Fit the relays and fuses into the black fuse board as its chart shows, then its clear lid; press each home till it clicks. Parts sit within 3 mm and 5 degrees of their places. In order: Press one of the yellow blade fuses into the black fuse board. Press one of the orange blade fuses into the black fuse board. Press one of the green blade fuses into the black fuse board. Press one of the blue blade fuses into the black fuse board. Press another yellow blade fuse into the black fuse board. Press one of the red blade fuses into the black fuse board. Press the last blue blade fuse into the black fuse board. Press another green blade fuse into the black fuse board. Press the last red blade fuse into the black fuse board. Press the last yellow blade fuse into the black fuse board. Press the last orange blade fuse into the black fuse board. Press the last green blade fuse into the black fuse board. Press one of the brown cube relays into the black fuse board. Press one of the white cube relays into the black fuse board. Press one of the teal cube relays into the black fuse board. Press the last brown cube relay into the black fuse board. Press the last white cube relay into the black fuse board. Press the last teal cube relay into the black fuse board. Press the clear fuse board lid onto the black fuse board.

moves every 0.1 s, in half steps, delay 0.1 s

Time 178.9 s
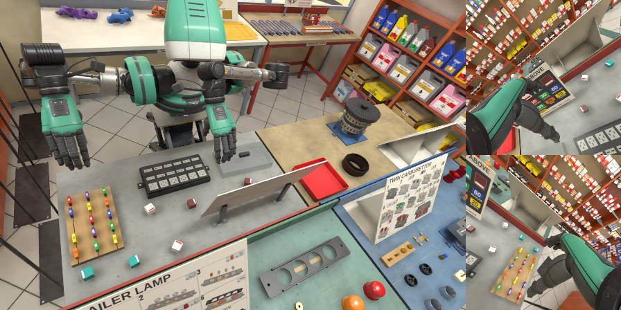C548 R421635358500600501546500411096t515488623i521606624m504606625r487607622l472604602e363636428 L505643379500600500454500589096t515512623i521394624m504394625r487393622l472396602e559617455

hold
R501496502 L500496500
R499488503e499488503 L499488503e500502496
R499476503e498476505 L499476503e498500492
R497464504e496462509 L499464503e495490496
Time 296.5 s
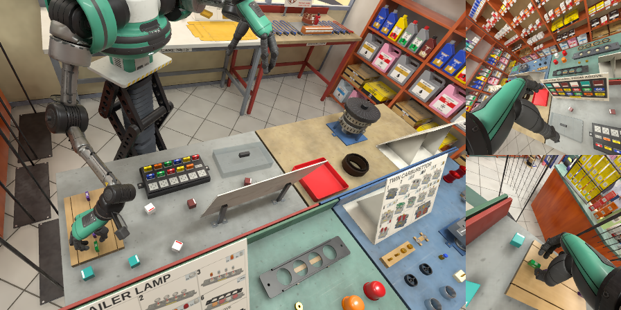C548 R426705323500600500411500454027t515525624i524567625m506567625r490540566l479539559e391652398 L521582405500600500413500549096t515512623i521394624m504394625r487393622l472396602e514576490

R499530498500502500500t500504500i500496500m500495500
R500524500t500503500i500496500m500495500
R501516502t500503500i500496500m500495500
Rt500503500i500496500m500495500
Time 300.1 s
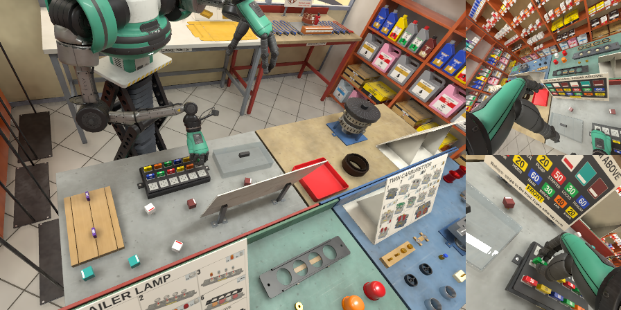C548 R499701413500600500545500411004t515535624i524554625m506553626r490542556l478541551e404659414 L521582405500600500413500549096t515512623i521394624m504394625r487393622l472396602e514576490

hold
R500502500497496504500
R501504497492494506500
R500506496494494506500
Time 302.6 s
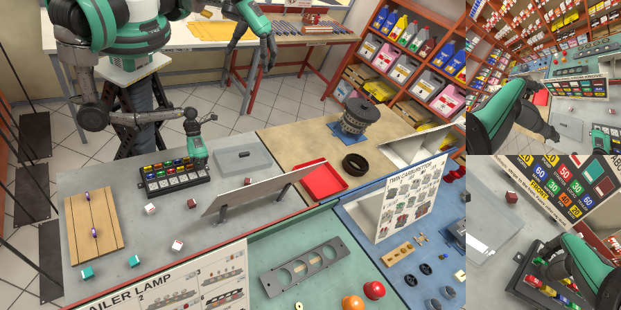C548 R498707413498600496548498412004t515535624i524554625m508553626r490543556l478541551e404659414 L520582405500600500413500549096t515512623i521394624m504394625r487393622l472396602e514576490

R498498501t499499500i500501500m498501500
R497490504504500498500t499499500i500502500m499502500
R496480502506500494500t500499499m500502499
R495462491506500494500t500495500i500506500m500507499r500499501l500499501e489494483
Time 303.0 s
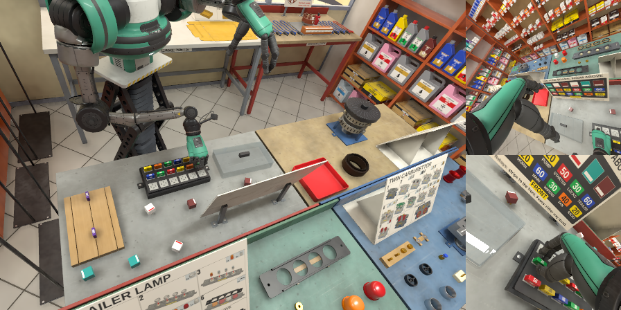C548 R498706413498600498548499412008t514533624i524557625m506556626r490543556l478541551e404659414 L521582405500600500413500549096t515512623i521394624m504394625r487393622l472396602e514576490

R497452472t500490500i500513500m500515499r500497503l501498503e495492473
R500460436t500486501i500517500m500517500r500498506l501498505e494488463
R500480402t500486500i499516500m500516500r500499504e488484456
R500492385t501492500r500500503e483478452
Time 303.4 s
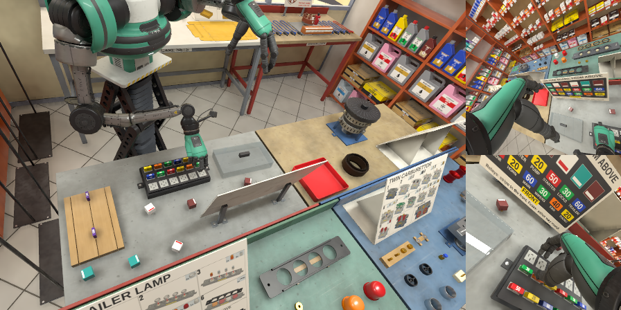C548 R498698404500600500548500412036t514521624i524572625m506572625r490540561l479539555e402657409 L520582405500600500413500549096t515512623i521394624m504394625r487393622l472396602e514576490

R498498381r500500502l500500502e486476453
R496500386i500501500r500500502e488478456
R495502394r500500502l500500502e491480462
R497514413r500500502
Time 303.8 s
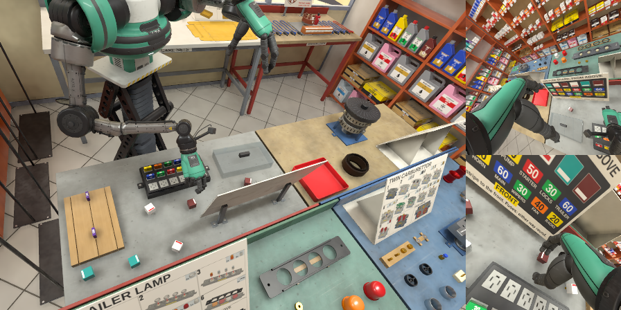C548 R497698380500600500548500413048t515515624i523578625m506579625r490540563l478539557e399653399 L521582405500600500413500549096t515512623i521394624m504394625r487393622l472396602e514576490

R499526435r500500502l501500502
R500534466r500500502
R498530488l500500501
R498518501
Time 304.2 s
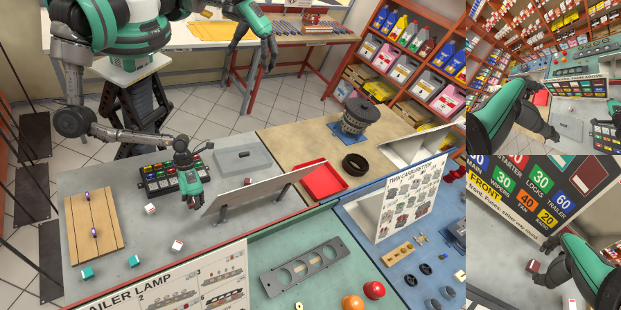C548 R497703369500600500548500412048t515515624i524578625m506579625r490540566l479539560e399651396 L521582405500600500413500549096t515512623i521394624m504394625r487393622l472396602e514576490

hold
hold
hold
hold
Re502512521
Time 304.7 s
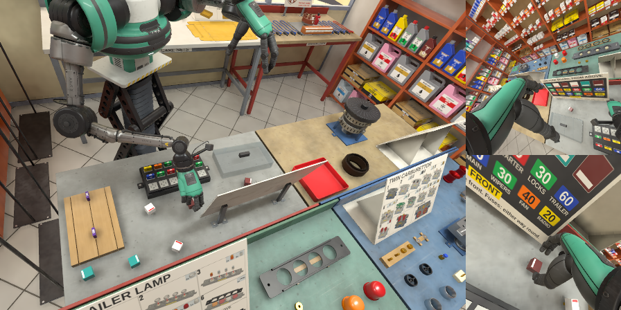C548 R497704369500600500548500412048t515515624i524578625m506579625r490540566l478539560e399651396 L521582405500600500413500549096t515512623i521394624m504394625r487393622l472396602e514576490

Re505524543
R501500502e508530557
Re510528561
Re511524555
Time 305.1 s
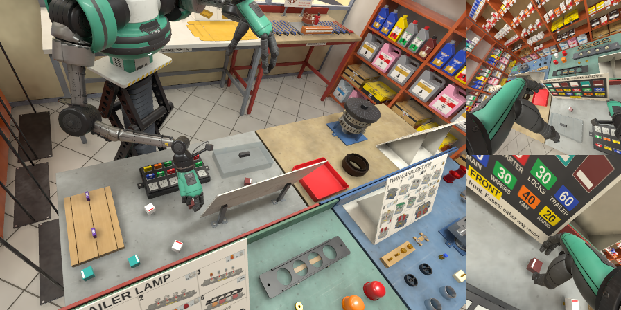C548 R497704369500600500548500412048t515515624i524578625m506579625r490540566l478539560e400655403 L521582405500600500413500549096t515512623i521394624m504394625r487393622l472396602e514576490

hold
hold
hold
hold
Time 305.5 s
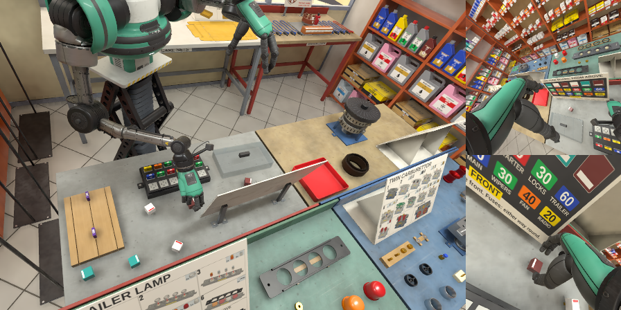C548 R497704369500600500548500412048t515515624i524578625m506579625r490540566l478539560e401658410 L521582405500600500413500549096t515512623i521394624m504394625r487393622l472396602e514576490

R498500501
R498502501t500504500i500496500m500496500
R497512499500502500500t500505500i500495500m500495500
R496522500500504500500
R496528502t500504500i500496500m500495500
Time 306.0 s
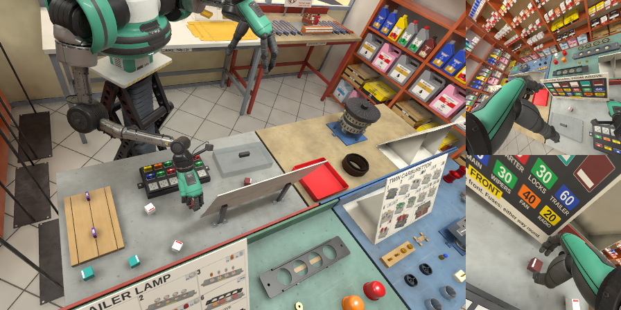C548 R497705369500600500548500412042t515518624i524575625m506575625r490540566l478539560e401658410 L521582405500600500413500549096t515512623i521394624m504394625r487393622l472396602e514576490

R498526501t500503500i500496500m500495500
R500518500t500503500i500496500m500495500
R500510500t499504500i500496500m500495500
R500504500i500496500m500496500
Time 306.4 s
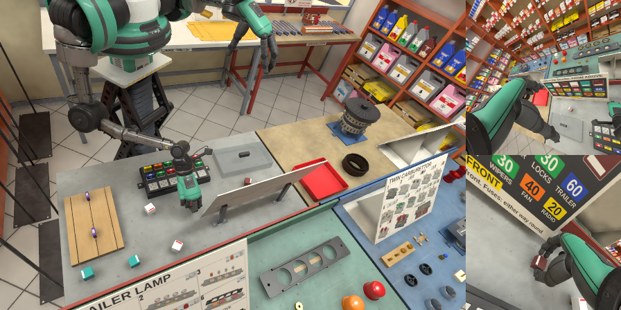C548 R496711369500600500547500412033t516522624i524570625m506569625r490540566l478539560e401658412 L521582405500600500413500549096t515512623i521394624m504394625r487393622l472396602e514576490

Rt500504500i500496500m500495500
Rt500504500i500496500m500495500
Rt500499500i500496500m500501500
Rt500505499i500499500m500498499
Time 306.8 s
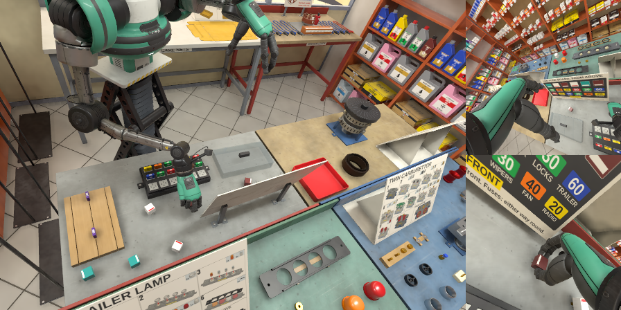C548 R496711369500600500547500412025t515525625i524566625m506565626r490540566l478539560e401658412 L521582405500600500413500549096t515512623i521394624m504394625r487393622l472396602e514576490

Rt501512497i499497499m500495498r500500497l501501498
R500496500t502518495i499494498m500492497
R500484500i499492498m500492497r500500497l501500497
R500458500t501517496m500491497r500500497l501500497
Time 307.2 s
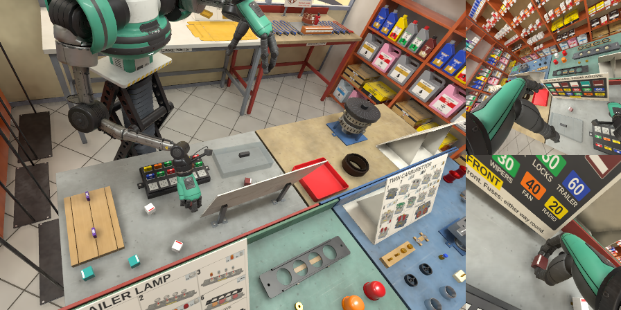C548 R496711369500600500547500412024t515527624i523565625m506565625r490540564l479540558e401658412 L521582405500600500413500549096t515512623i521394624m504394625r487393622l472396602e514576490

R496434500500492500500r500500497
R478420505500462500500r500500497l500500498
R457426514500432500500i499492497r500500497l500500498
R436452521501412502500
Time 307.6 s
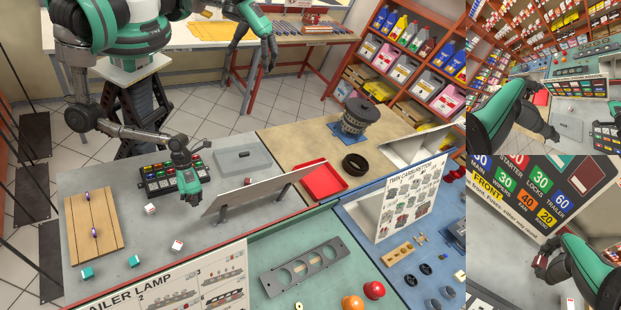C548 R495699369500600500556500417023t515527624i524565626m507565625r490540561l479540555e397657409 L521582405500600500413500549096t515512623i521394624m504394625r487393622l472396602e514576490

R423478525503404501500r500501498l500501498
R418494528503400501500
R418498528502400499500
R418498528502400499500t502517495i499492498r500501498l500501499e429378422
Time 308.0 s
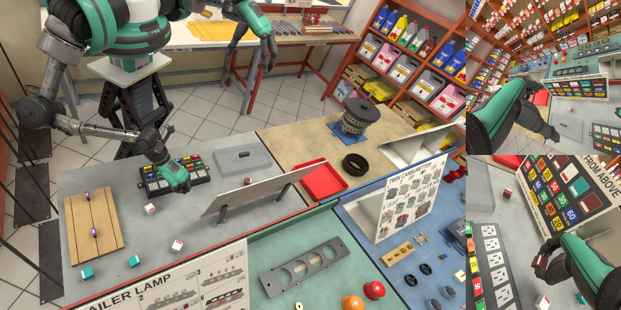C548 R480693374499600499595500469023t515527624i524565625m507565625r490541558l479540553e373644394 L520582405500600500413500549096t515512623i521394624m504394625r487393622l472396602e514576490

R419502527503406501500e454388436
R425512524503422501500e472418460
R435524519503442501500r499502499l500501499
R461532512503468501500
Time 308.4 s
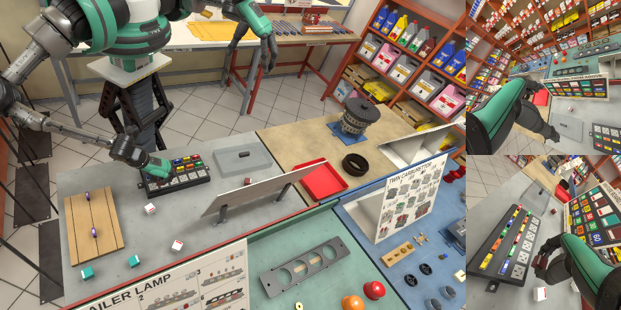C548 R462694381500600499593500537023t515527624i524565625m507565625r490542556l478541552e361620381 L521582405500600500413500549096t515512623i521394624m504394625r487393622l472396602e514576490

R481530503
R496518500
hold
hold
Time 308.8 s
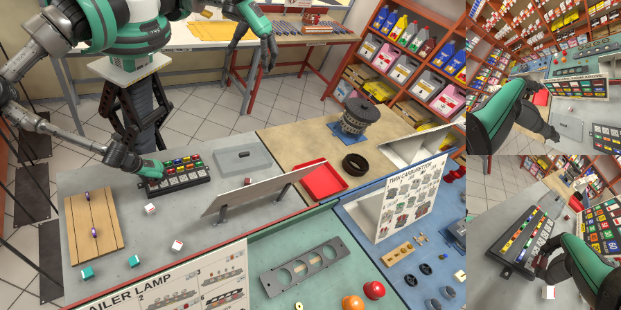C548 R458699382500600500589500546023t515527624i524565625m507565625r490543556l478542551e361622382 L521582405500600500413500549096t515512623i521394624m504394625r487393622l472396602e514576490

hold
R497502504
R497506506501500497500
R498512505
R499514503
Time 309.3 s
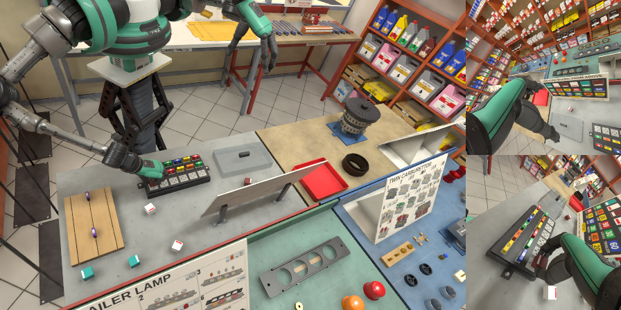C548 R458700383500600500589500546023t515527624i524565625m507565625r490543556l478542551e361622382 L521582405500600500413500549096t515512623i521394624m504394625r487393622l472396602e514576490

R501516502
R500516500
R500510500
hold
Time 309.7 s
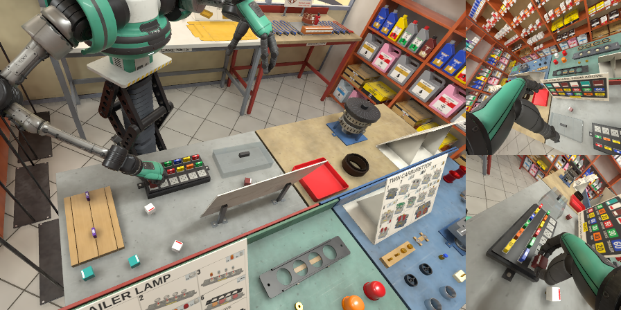C548 R458703383501600500589499546023t515527624i524565625m507565625r490543556l478542551e361624383 L521582405500600500413500549096t515512623i521394624m504394625r487393622l472396602e514576490

hold
R498506501t502525491i498487496m499486494r500500501
R498510501t503534486i498483494m499482492
R498516501
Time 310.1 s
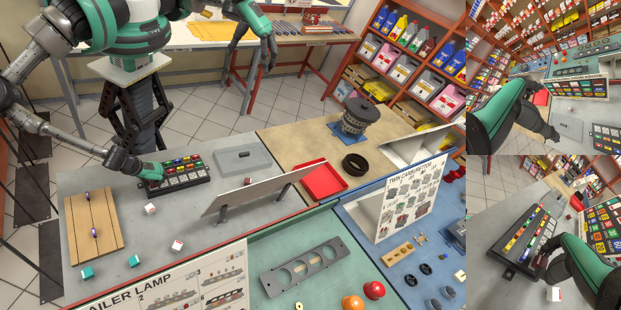C548 R458704383501600500589499546022t515527624i524565625m507565625r490543556l478542551e361624383 L520582405500600500413500549096t515512623i521394624m504394625r487393622l472396602e514576490

R498520501t504535486i497482494m498481492
R498524501r500500499
R498528501
hold
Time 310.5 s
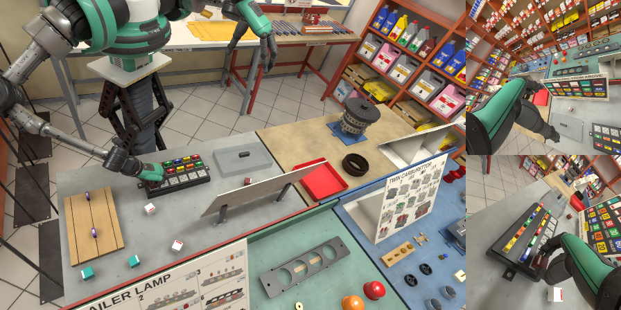C548 R458706383501600500589499545022t515527624i523564625m505563625r490543556l478542551e362626384 L520582405500600500413500549096t515512623i521394624m504394625r487393622l472396602e514576490

R497522499
hold
hold
R497512499t502519495i499491498m500492497
R497504499t500501500i500500501m500499500
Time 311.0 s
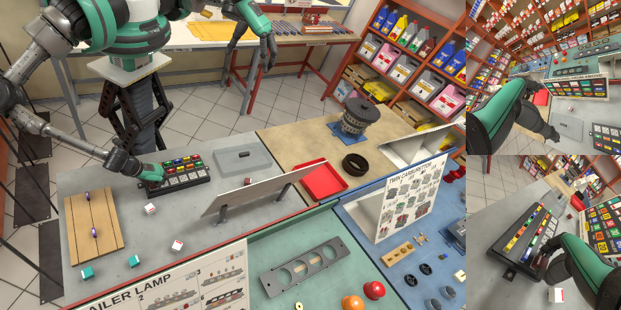C548 R458706383502600500589499546022t515527624i523563625m505563625r490543556l478542551e362626384 L520582405500600499413500549096t515512623i521394624m504394625r487393622l472396602e514576490

R499502498t500499500i500501500m500501500
R499498498t500499500m500501500
R497490499t500499499i500502499m500502499
R501480497499500503500t500498500i500502500m500502500
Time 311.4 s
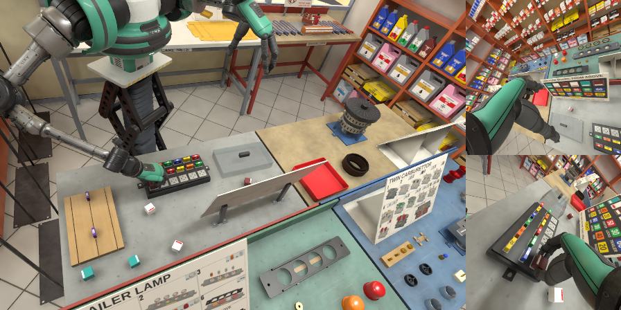C548 R458705383501600500589499546026t516524625i523566625m505565625r490543556l478542551e362625384 L521582405500600500413500549096t515512623i521394624m504394625r487393622l472396602e514576490

R509466484499502503500t500493500i500509500m500509500r500499504l500498503
R521456464500508500500t500491500i500513500m501513500l500499503
R539468434500522500500i500509500m501510500r500497504l501497504
R553486408500538500500r500499505l501499505
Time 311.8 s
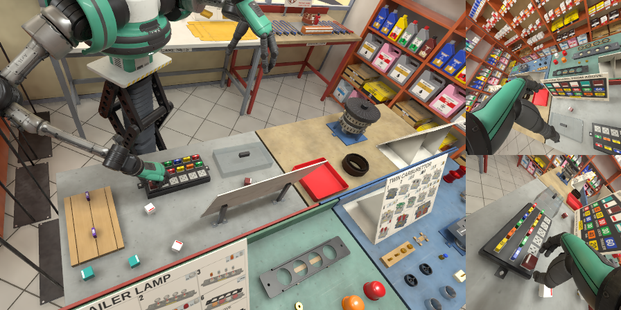C548 R462698375500600500592500539047t515516624i523578625m506578625r490541560l478540554e364623381 L520582405500600500413500549096t515512623i521394624m504394625r487393622l472396602e514576490

R562496395500548500500t500499500r500499505l500500503
R562498392500550500500r500500504l500500503
R564498391499552498500
R562500392497552499500
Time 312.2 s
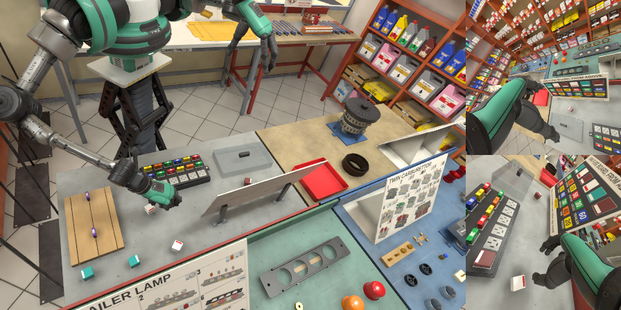C548 R473697356499600501599500510049t515515624i523578625m506579625r490540565l478539558e372629380 L521582405500600500413500549096t515512623i521394624m504394625r487393622l472396602e514576490

R562500395497550499500r500500501l501500501
R560502400497548499500
R551510414497536499500
R539520434497522499500
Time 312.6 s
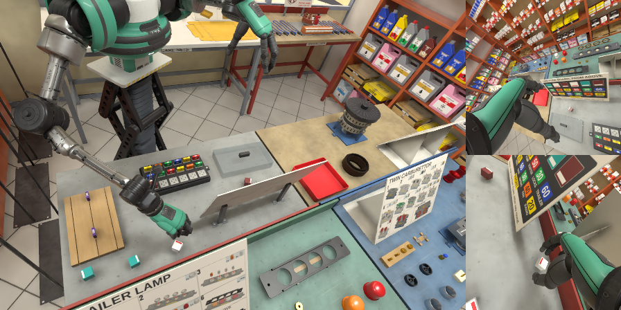C548 R487698333500600501596500474049t515515624i523578625m506579625r490540566l479539559e392636379 L521582405500600500413500549096t515512623i521394624m504394625r487393622l472396602e514576490

R522528461497512499500
R509530484
R500522496
hold
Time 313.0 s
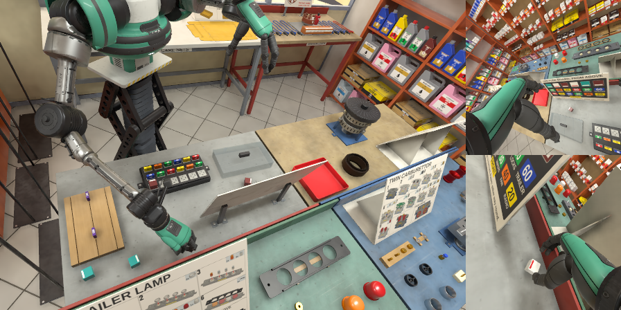C548 R490703327500600501595500469049t515515624i523578625m506579625r490540566l479539559e399637380 L521582405500600500413500549096t515512623i521394624m504394625r487393622l472396602e514576490

hold
hold
R496512502t500503500i500497500m500498500
R495524503500502500500t500505500i500495500m500495500
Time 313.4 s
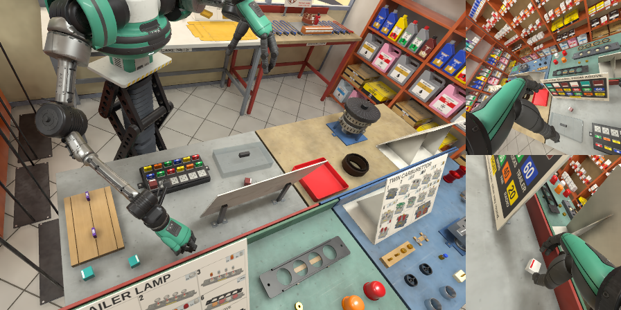C548 R490704327500600500595500469048t515515624i523578625m506579625r490540566l479539559e400638380 L521582405500600500413500549096t515512623i521394624m504394625r487393622l472396602e514576490

R495532503
R496530502500502500500t500504500i500495500m500496500
R498524501t500504500i500495500m500496500
R500514500i500495500m500496500
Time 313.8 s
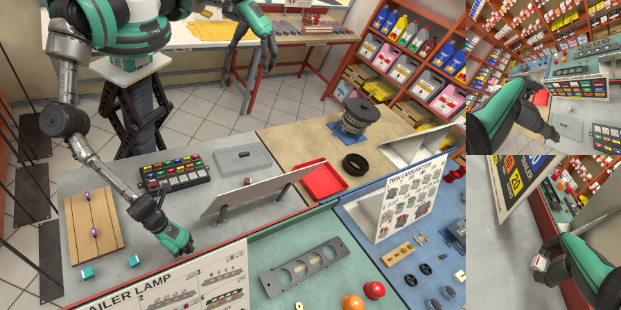C548 R489710328500600500595500467037t516520624i523572625m506573625r490540566l479539559e401639382 L521582405500600500413500549096t515512623i521394624m504394625r487393622l472396602e514576490

Rt499504500i500495500m500496500
R500502500t499504500i501495500m501496500
Rt500504500i500495500m501496500
Rt500504500i500495500m500496500
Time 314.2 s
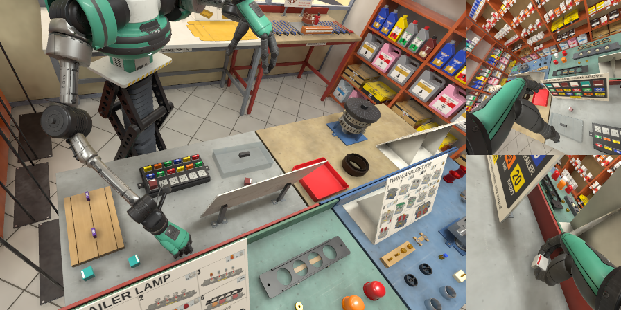C548 R489711328500600500595500467027t515525624i524566626m506568625r490540566l479539559e401640382 L521582405500600500413500549096t515512623i521394624m504394625r487393622l472396602e514576490

Rt500499500i500500499m500496500
Rt500501500i500498500m499500500
R500496500t501508498i499495499m500498499r500500499
R500488500t502516496i499492498m500496498r500500497l500500498
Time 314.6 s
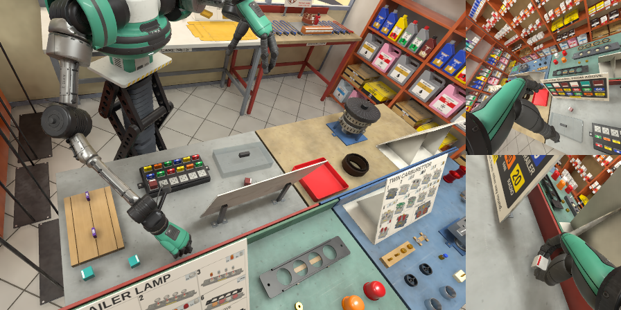C548 R489711328500600500595500467026t515524625i524565626m506566625r490540566l479539559e402640382 L521582405500600500413500549096t515512623i521394624m504394625r487393622l472396602e514576490

R500464500t502519495i499491497m500493497
R497438504i499490497r500500497l501500497
R495418525500490500500m499493497r500500497
R490416553500478500500r500500497l501501498
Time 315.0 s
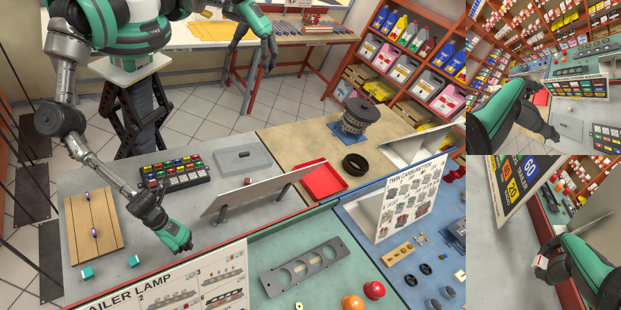C548 R489702328500600500595500468023t515526624i524564626m506565625r490540563l479539556e398638381 L521582405500600500413500549096t515512623i521394624m504394625r487393622l472396602e514576490

R483442586500466500500r500500497l500500498
R478476612501456502500
R474496625503452501500m500493498r500501497l500500498
R475500627503452501500
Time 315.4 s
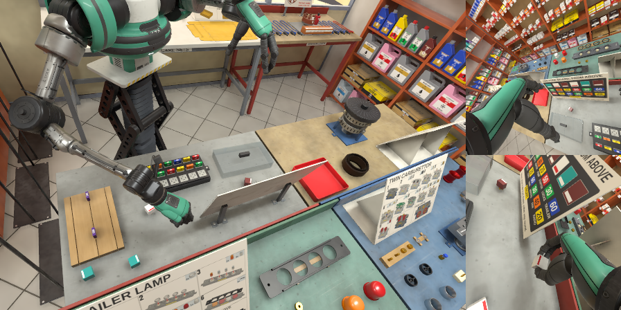C548 R485693350500600499600500497023t515526624i524564625m506565625r490540559l479540554e383634380 L520582405500600500413500549096t515512623i521394624m504394625r487393622l472396602e514576490

R474502625503452501500
R476502624503452501500r500501498l500501498
R477500623503454501500
R477502619503456501500
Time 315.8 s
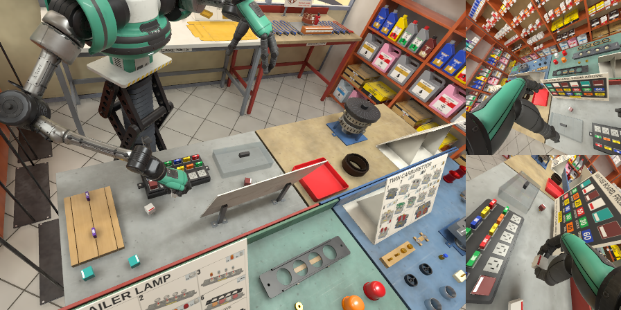C548 R480693373500600499597500526023t515526624i524564625m506565625r490541557l479540552e377632380 L521582405500600500413500549096t515512623i521394624m504394625r487393622l472396602e514576490

R479516600502466499500r499502499l500501499
R483530575502480499500
R491536543
R498532517500496500500
